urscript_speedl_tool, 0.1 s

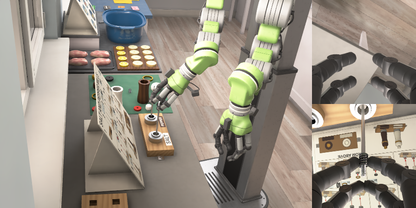R 54 693 1166, -60 80 1, -1 0 -100, 8, tips 18 -12 147, 18 12 147, -18 5 146, -18 -7 146. L 284 710 926, 0 100 0, 60 0 -80, 21, tips 18 18 147, 18 -18 147, -18 -18 146, -18 18 147. Base. Camera 887, 4 51 86, 100 -8 0

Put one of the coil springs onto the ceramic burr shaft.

speedl(in_tool([0.120, -0.004, 0.162, 0.00, 0.00, 0.00]), a=5) # right
rq_move(255) # right
set_thumb([0.000, 0.000, 0.000]) # right
set_index([0.000, 0.000, 0.000]) # right
set_middle([0.000, 0.000, 0.000]) # right
set_ring([0.000, 0.000, 0.000]) # right
speedl(in_tool([0.000, 0.000, 0.000, 0.00, 0.00, 0.00]), a=5) # left
rq_move(212) # left
set_thumb([0.000, 0.000, 0.000]) # left
set_index([0.000, 0.000, 0.000]) # left
set_middle([0.000, 0.000, 0.000]) # left
set_ring([0.000, 0.000, 0.000]) # left
set_base([0.000, 0.000, 0.00])
